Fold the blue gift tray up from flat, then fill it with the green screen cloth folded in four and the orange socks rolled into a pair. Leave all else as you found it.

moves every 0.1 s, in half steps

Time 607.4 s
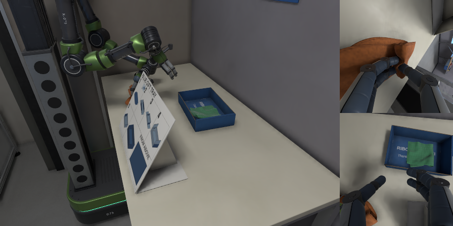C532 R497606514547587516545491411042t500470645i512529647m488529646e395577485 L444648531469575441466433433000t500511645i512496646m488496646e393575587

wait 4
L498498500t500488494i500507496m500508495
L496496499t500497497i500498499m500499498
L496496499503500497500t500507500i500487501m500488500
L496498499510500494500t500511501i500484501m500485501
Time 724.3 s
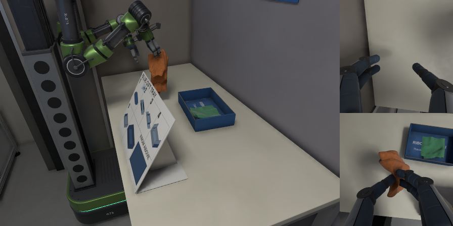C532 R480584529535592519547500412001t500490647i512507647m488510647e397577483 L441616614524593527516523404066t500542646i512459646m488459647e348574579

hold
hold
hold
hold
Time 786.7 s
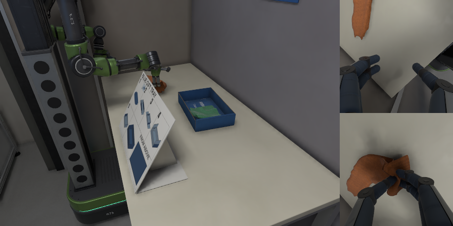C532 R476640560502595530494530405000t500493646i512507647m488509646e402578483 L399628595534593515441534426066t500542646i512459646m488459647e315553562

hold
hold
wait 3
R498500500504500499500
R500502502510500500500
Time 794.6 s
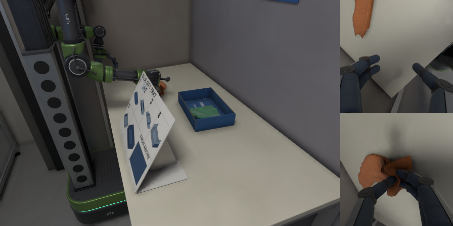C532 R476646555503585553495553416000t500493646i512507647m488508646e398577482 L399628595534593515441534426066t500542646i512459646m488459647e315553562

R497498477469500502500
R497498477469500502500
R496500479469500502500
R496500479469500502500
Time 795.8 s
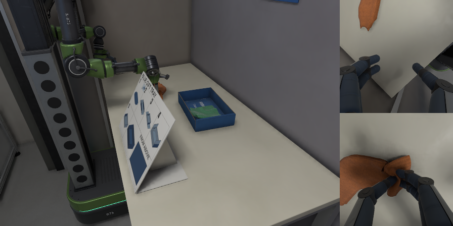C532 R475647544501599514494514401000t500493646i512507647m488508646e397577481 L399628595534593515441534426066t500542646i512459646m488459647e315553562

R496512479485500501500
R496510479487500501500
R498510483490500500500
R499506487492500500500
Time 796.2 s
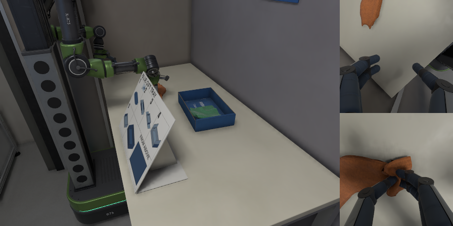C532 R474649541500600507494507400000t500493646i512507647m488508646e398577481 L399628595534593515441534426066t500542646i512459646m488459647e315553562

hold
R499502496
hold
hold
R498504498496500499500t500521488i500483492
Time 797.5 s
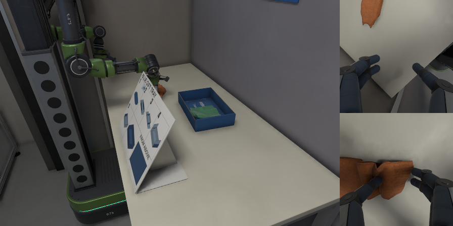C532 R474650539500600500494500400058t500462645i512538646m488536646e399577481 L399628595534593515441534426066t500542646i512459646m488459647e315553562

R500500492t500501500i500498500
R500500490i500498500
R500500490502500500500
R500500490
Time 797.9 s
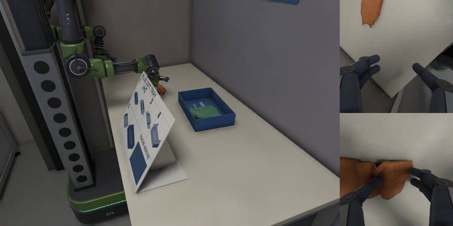C532 R474650537500600500494500400056t500463645i512536646m488536647e398577481 L399628595534593515441534426066t500542646i512459646m488459647e315553562

R500500492
R498500491
R498500491502500498500
R498500489
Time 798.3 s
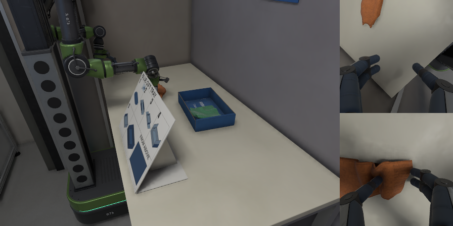C532 R474651536500600501494501400056t500463645i512536647m488536647e397577481 L399628595534593515441534426066t500542646i512459646m488459647e315553562

R500500490
R500500490
R500500492
R498500491
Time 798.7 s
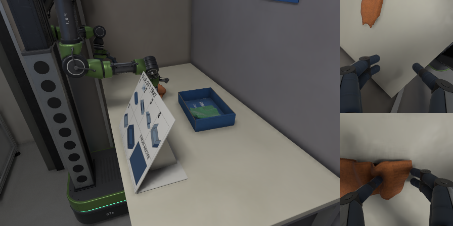C532 R474651534500600502494502400056t500463645i512536647m488536647e396577481 L399628595534593515441534426066t500542646i512459646m488459647e315553562

R498498491
R498498491
R500498492498500502500
R499490494
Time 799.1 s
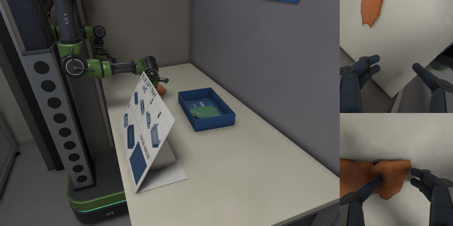C532 R474650533500600501494501400056t500463645i512536647m488536647e395577481 L399628595534593515441534426066t500542646i512459646m488459647e315553562

R501478496
R499458504500500500500
R495444513
R489446534500492500500
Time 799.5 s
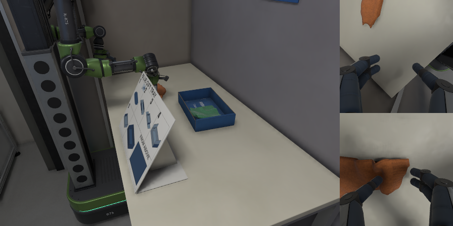C532 R473646533500600501494501400056t500463645i512536647m488536647e395577480 L399628595534593515441534426066t500542646i512459646m488459647e315553562

R484456554498486500500
R480472575498480500500
R477482587498476500500
R474488595498474500500
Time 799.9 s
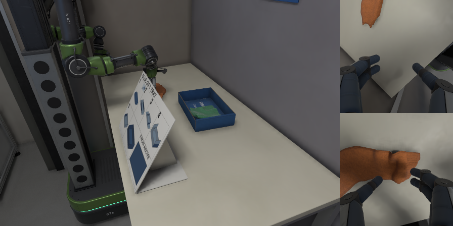C532 R471640541500600500501500400056t500463645i512536647m488536647e398577480 L399628595534593515441534426066t500542646i512459646m488459647e315553562

R473490598498474500500
R471490598498476500500
R470490600498476500500
R471490598498476500500
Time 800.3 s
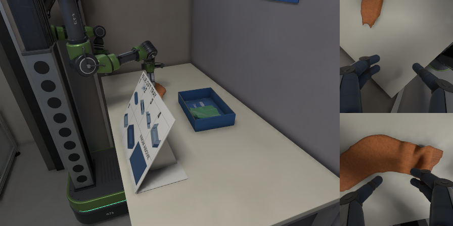C532 R467638558501600498516498401056t500463645i512536647m488536647e405578484 L399628595534593515441534426066t500542646i512459646m488459647e315553562

R471492598498474502500
R471492598500474502500
R471494598500474502500
R469500596500476500500
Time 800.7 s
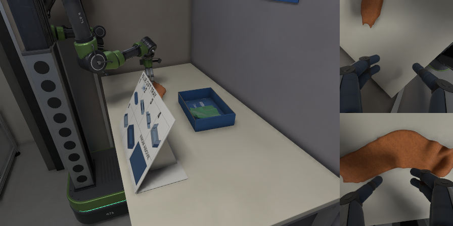C532 R462637573501600497529497404056t500463645i512536647m488536647e412577492 L399628595534593515441534426066t500542646i512459646m488459647e315553562

R467506595500476500500
R466514593500478500500
R464520592500478500500
R462524590498478500500
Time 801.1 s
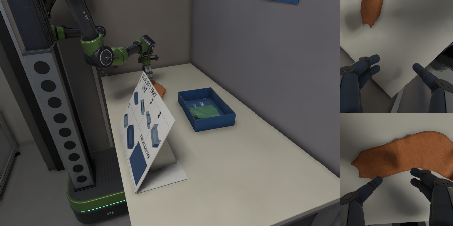C532 R458639588501600496541496409056t500463645i512536647m488536647e417576502 L399628595534593515441534426066t500542646i512459646m488459647e315553562

R462526590500478500500
R463526588500478500500
R465524585500478500500
R471518567500482498500
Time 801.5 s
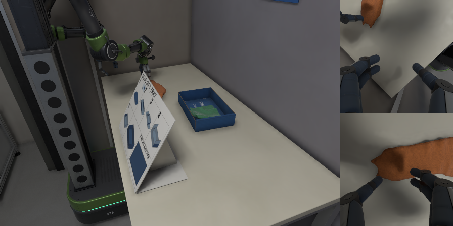C532 R452643602502600495552495415056t500463645i512536647m488536647e421572514 L399628595534593515441534426066t500542646i512459646m488459647e315553562

R479512549500488498500
R486506528
R493502513
hold
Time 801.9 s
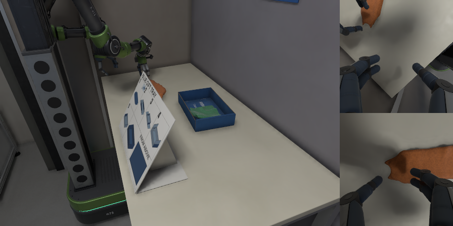C532 R449645609503600495556494417056t500463645i512536647m488536647e422570520 L399628595534593515441534426066t500542646i512459646m488459647e315553562

hold
hold
R500502498
R500504498
R500510498
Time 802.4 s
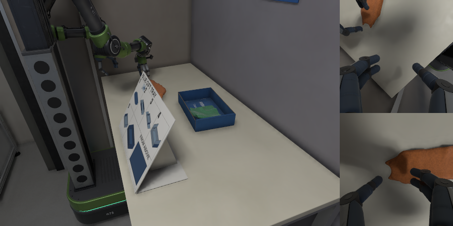C532 R449646609503600495556495417056t500463645i512536647m488536647e422570520 L399628595534593515441534426066t500542646i512459646m488459647e315553562

R502514498
R502518498
R502520500
R502520500
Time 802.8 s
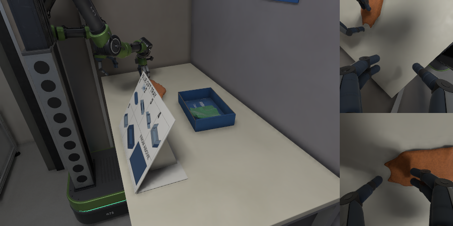C532 R450648609503600495556495417056t500463645i512536647m488536647e423569521 L399628595534593515441534426066t500542646i512459646m488459647e315553562

R504520501502500500500
R502516498
R502512498
hold
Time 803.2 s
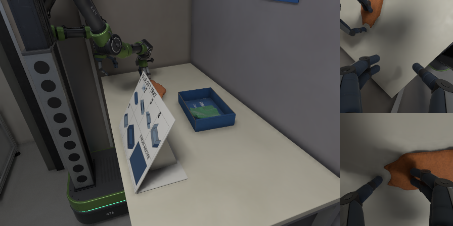C532 R450651609503600496556495417056t500463645i512536647m488536647e424569522 L399628595534593515441534426066t500542646i512459646m488459647e315553562

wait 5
R498500498
hold
hold
R499502496t500505500i500495500m500495500
R501502494498498500500
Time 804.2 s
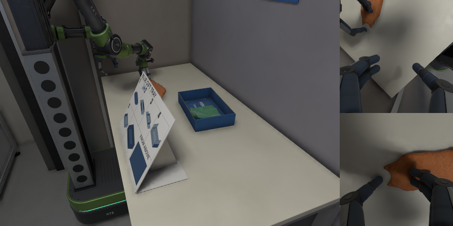C532 R450651609503600496556495417055t500464645i512535647m488535647e424568522 L399628595534593515441534426066t500542646i512459646m488459647e315553562

R502502492t500505500i500495500m500495500
R504502491498500500500t500505500i500495500m500495500
R504502491498500500500t500505500i500495500m500495500
R504502491t500505500i500495500m500495500
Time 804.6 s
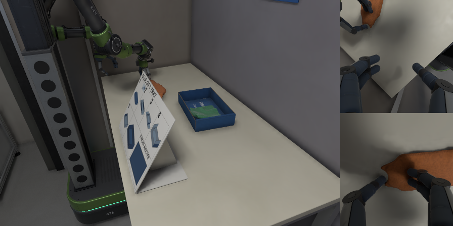C532 R451651608503600495556494418042t500470645i512530647m488529647e424568522 L399628595534593515441534426066t500542646i512459646m488459647e315553562

R504502491498500498500t500505500i500495500m500495500
R504502491498500498500t500505500i500495500m500495500
R504500491497500497500t500505500i500495500m500495500
R504500491t500504500i500495500m500495500
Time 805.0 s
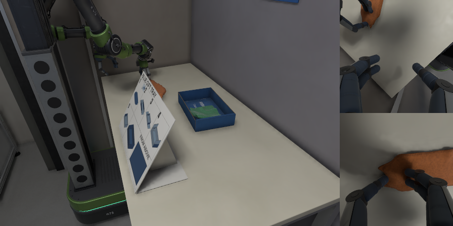C532 R452651607504600494556493418033t500475645i512525647m488525647e424569521 L399628595534593515441534426066t500542646i512459646m488459647e315553562

R504500491497500497500t500504500i500495500m500495500
R506502491t500504500i500495500m500495500
R506500491497500497500t500504500i500495500m500495500
R504500491497500497500t500504500i500495500m500495500
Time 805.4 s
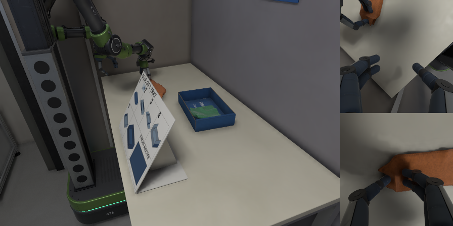C532 R452651606505600492556490418021t500481645i512519646m488519647e424569521 L399628595534593515441534426066t500542646i512459646m488459647e315553562

R504500491495500497500t500504500i500495500m500495500
R504500493495500497500t500504500i500495500m500495500
R504500493493500494500t500504500i500495500m500495500
R504500493491500494500t500504500i500495500m500495500
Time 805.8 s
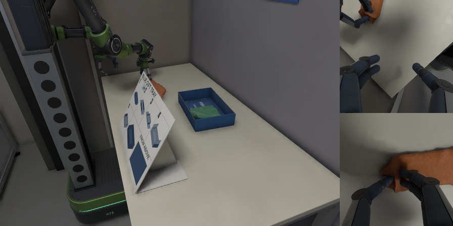C532 R453651604508599489556486418011t500485645i512513646m488513646e424569522 L399628595534593515441534426066t500542646i512459646m488459647e315553562

R504500493491500494500t500504500i500495500m500495500
R503500495493500494500t500504500i500495500m500495500
R501500496495500497500t500504500i500495500m500495500
R501500496t500504500i500495500m500495500
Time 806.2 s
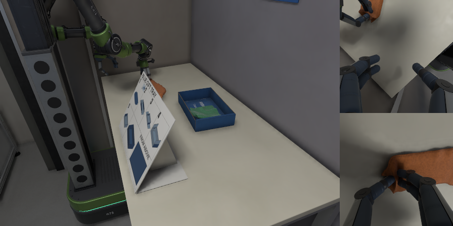C532 R454651604510598485556482419003t500489645i512509647m488509647e423568523 L399628595534593515441534426066t500542646i512459646m488459647e315553562

Rt500505500i500494500m500495500
Rt500505500i500494500m500494500
R500502498t500501499i500493499m500493499
Rt500503498i500496498m500496498
Rt500511496i500491496m500491496
Rt500518493i500487494m500487494
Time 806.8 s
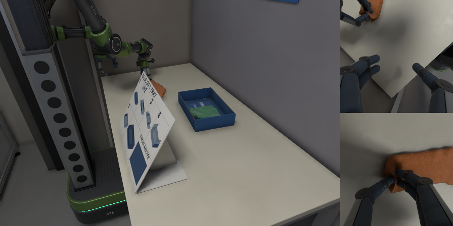C532 R454651604510598484556481419000t500489646i512507648m488506647e424568523 L399628595534593515441534426066t500542646i512459646m488459647e315553562

Rt500521490i500484492m500484492
hold
hold
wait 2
R500500498502500500500
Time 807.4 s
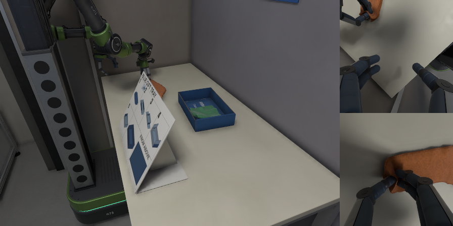C532 R454651604510598484556481419000t500491646i512506647m488506647e424568523 L399628595534593515441534426066t500542646i512459646m488459647e315553562

R501498496505500503500
R501494494509500506500
R502488492514502509500
R502484492518500512500
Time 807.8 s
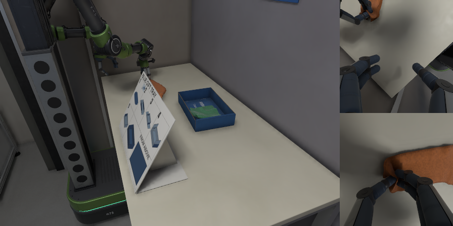C532 R454651603508599488556485419000t500491646i512505647m488506647e423569521 L399628595534593515441534426066t500542646i512459646m488459647e315553562

R504482493520500512500
R504480491520500512500
R504480491519500514500
R504480491519500514500
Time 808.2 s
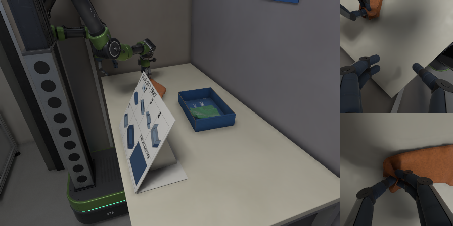C532 R454647602500600499557500418000t500491646i512505647m488506647e423571516 L399628595534593515441534426066t500542646i512459646m488459647e315553562

R504482493520500512500
R503486495516500510500
R503490497511500506500
R501494496
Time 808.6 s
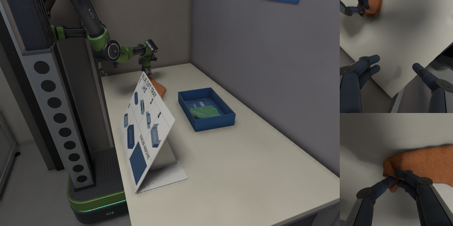C532 R455645602495600508556509418000t500491646i512505647m488506647e423572512 L399628595534593515441534426066t500542646i512459646m488459647e315553562

R500496498503500503500
hold
hold
hold
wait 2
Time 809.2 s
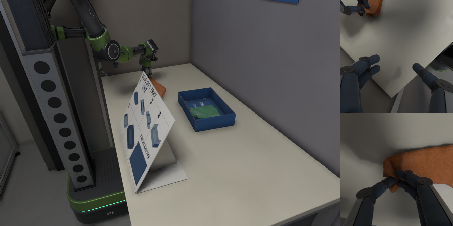C532 R455645602494599509556511418000t500491646i512505647m488506647e423572511 L399628595534593515441534426066t500542646i512459646m488459647e315553562

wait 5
R501498496503500503500
R504496493509500506500
R507496487518500512500
R510494482525500518500
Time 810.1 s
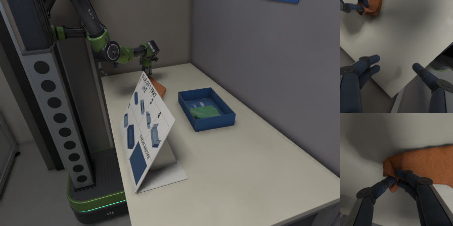C532 R455645601490599514556517419000t500491646i512505647m488506647e423573510 L399628595534593515441534426066t500542646i512459646m488459647e315553562

R513494478530502521500
R513494476534502524500
R515496477534502524500
R515498477534500524500
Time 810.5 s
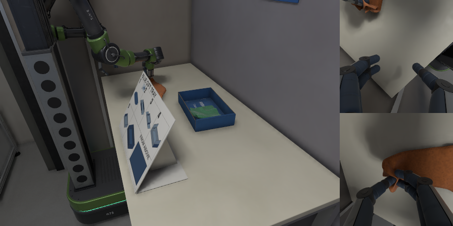C532 R457644598478593531552537423000t500491646i512505647m488506647e424574506 L399628595534593515441534426066t500542646i512459646m488459647e315553562

R515504477534500524500
R515506477532500521500
R515508477532500521500m500485493
R516510475530500521500
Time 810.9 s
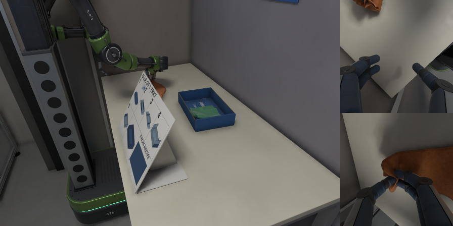C532 R459645595468583546547556432000t500491646i512505646m488506647e426574504 L399628595534593515441534426066t500542646i512459646m488459647e315553562

R515512477523500515500
R512514480516500510500
R510518484509500506500
R507518485
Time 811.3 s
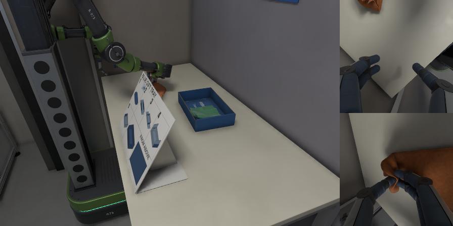C532 R461647592463576553543565437000t500491646i512505646m488506647e431572505 L400628595534593515441534426066t500542646i512459646m488459647e315553562

R507516487
R504512491
R503508495
hold
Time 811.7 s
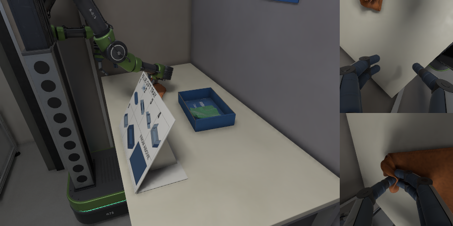C532 R462649591463576554543565438000t500491646i512505646m488506647e433572506 L400628595534593515441534426066t500542646i512459646m488459647e315553562

R500500498
hold
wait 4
R501500494498500498500i500486494
R504500491495500497500t500511494i500493496m500493496
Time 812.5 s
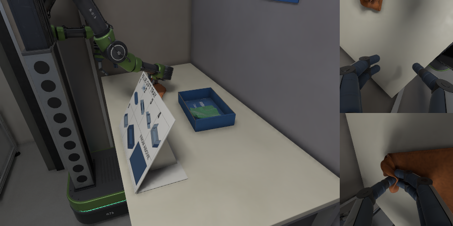C532 R463649590463576553543565437000t500491646i512505646m488506647e433572506 L400628595534593515441534426066t500542646i512459646m488459647e315553562

R506500489490500492500t500495498i500509499m500508499
R506500489484500488500t500482500i500519500m500519500
R504500489475500482500t500479500i500522500m500521500
R504500491466500476500i500518501m500518500
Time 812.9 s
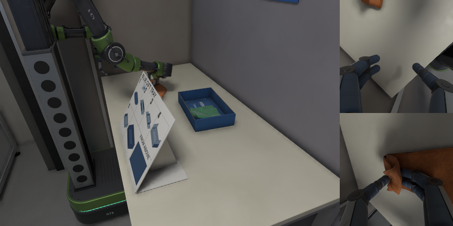C532 R464649589468583546547556432028t500474645i512520645m488520646e430573504 L400628595534593515441534426066t500542646i512459646m488459647e315553562

R504500491459500471500t500493500i500513501m500513500
R504502493455502470500i500511501m500511501
R504502493457500470500i500510501m500510501
R501504494459500473500i500509501
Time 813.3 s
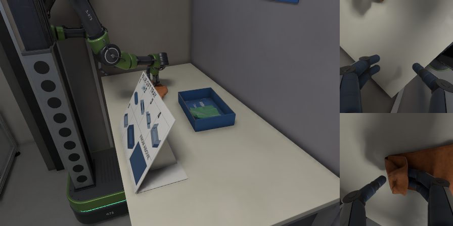C532 R465649587480594528553534422040t500470645i512527646m488528646e425574503 L399628595534593515441534426066t500542646i512459646m488459647e315553562

R501504494466500476500m500507501
R503502495472500480500i500506501
R504502493479500485500i500504501m500503501
R504500493486500489500i500502501m500501501
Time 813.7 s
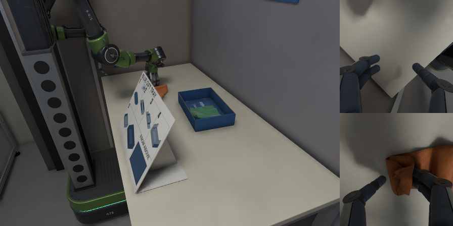C532 R465650586492599510556513418045t500470645i512533646m488533646e424574504 L399628595534593515441534426066t500542646i512459646m488459647e315553562

R504500493491500492500i500500501m500499501
R504500493495500495500i500499501m500498501
R504500493497500497500i500498501m500497501
R504500493497500497500i500498500
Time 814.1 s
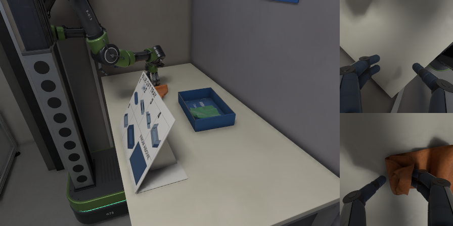C532 R466650585495600507556509418043t500470645i512531647m488531647e423574504 L399628595534593515441534426066t500542646i512459646m488459647e315553562

R504500493i500498500m500497500
R504500493i500498500
R504496491496500499500i500498500m500498499
R506492489495500497500i500498500
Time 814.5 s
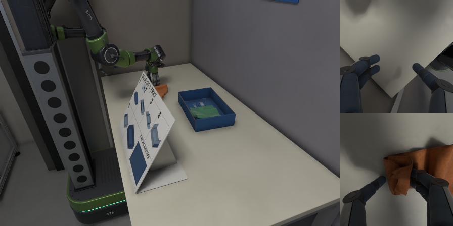C532 R467650584496600506556507418041t500470645i512528647m488528647e423574504 L399628595534593515441534426066t500542646i512459646m488459647e315553562

R509486486491500494500
R512482484488500491500
R510478484488500491500
R509472486488500491500i500500499
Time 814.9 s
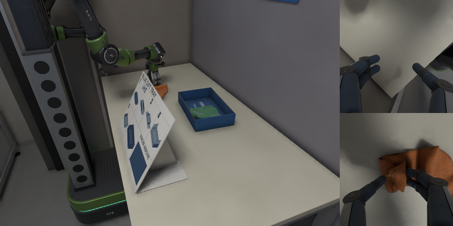C532 R469647581500600500557500418040t500470645i512528647m488528647e423574504 L399628595534593515441534426066t500542646i512459646m488459647e315553562

R504468489491500494500
R504464493493500494500
R501468494
R500474498
